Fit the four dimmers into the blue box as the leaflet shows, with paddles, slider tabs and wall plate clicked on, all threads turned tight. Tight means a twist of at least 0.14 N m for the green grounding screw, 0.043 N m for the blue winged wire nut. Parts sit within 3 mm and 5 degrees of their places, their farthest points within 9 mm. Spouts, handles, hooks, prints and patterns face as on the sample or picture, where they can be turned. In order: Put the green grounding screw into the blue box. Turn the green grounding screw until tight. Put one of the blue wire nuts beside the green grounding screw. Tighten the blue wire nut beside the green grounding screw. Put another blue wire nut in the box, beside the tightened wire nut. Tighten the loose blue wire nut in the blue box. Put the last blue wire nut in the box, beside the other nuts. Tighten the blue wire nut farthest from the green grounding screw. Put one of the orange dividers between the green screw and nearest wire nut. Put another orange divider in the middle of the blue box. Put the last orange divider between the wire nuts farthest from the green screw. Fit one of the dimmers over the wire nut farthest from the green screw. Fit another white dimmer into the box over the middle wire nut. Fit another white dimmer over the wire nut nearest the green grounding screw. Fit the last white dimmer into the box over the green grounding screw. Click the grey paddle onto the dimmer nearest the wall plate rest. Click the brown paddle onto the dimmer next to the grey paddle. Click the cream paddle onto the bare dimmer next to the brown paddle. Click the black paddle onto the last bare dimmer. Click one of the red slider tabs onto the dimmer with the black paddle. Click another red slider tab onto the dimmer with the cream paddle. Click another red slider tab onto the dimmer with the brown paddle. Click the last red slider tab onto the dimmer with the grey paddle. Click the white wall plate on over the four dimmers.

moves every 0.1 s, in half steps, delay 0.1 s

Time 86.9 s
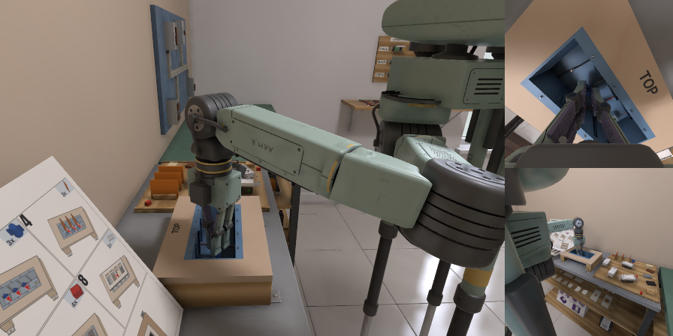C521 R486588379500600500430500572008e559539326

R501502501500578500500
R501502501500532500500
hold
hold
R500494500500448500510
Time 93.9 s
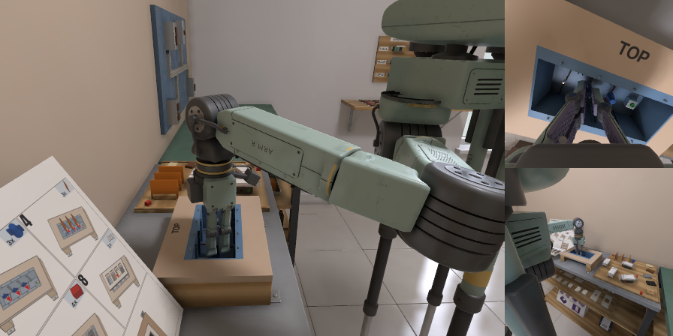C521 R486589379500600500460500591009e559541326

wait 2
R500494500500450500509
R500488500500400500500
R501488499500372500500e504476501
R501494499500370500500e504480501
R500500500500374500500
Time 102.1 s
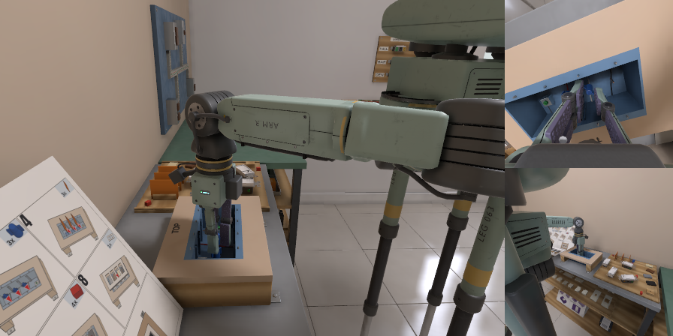C521 R486588379500600500496500400018e562520330

R501510499500422500500
R500504497500476500500
R499500499501542501500
R499500499500590500500
R499500501500618500500
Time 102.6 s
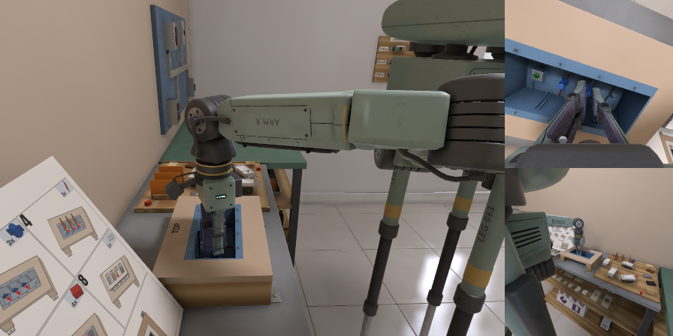C521 R487589378500600500522500402009e562520329

R499500501500622500497
R499500501501622501500
R499500501500620500500
R499500501500620500500
R499500501500622500500
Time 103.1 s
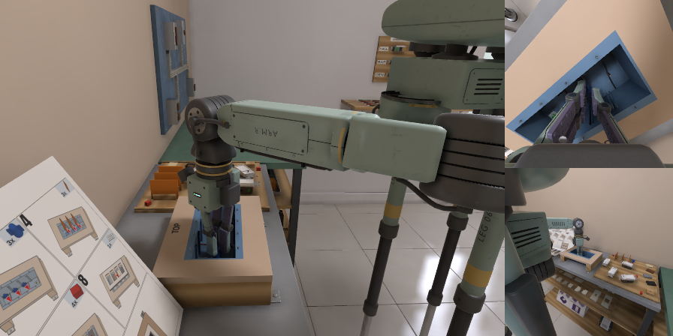C521 R486589378500600500433500426009e561527328

R499500501501620501500
R500500503500622500500
R500500503500620500500
R500500503500622500500
R500500503501622499500
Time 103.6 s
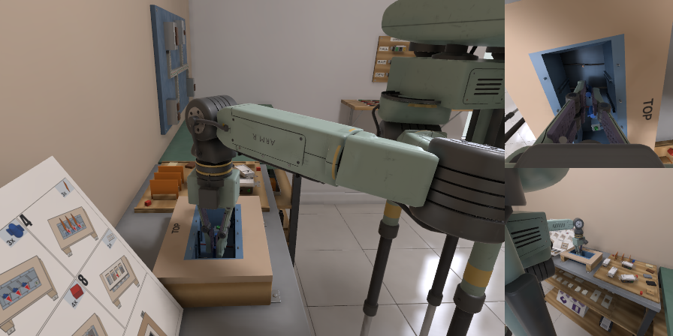C521 R486589379500600500405500532009e560535326

R501500501501614499500
R501500501500574500500
hold
hold
hold
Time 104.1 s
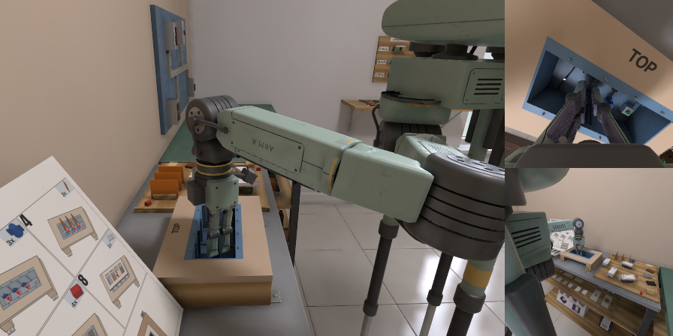C521 R486589379500600499445500583009e559538326

R501500501501514499500
R501500501501528499500
R501500501500536500500
R501500501500538500500
R501500501500538500500
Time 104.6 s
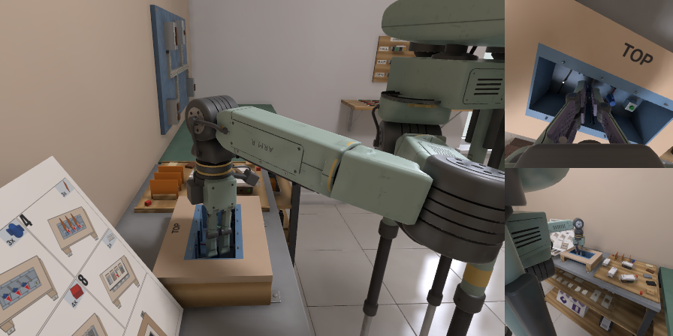C521 R486589379500600499461500592009e559539326

R501500501500538500500
R500500500500488500500
R499500501500476500506
hold
R500500500500500500500
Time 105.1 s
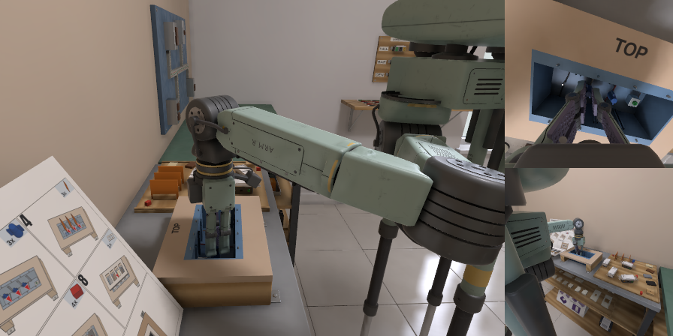C521 R486589379500600500465500594009e559539326

hold
R500500500500500500510
R500500500500500500508
hold
hold
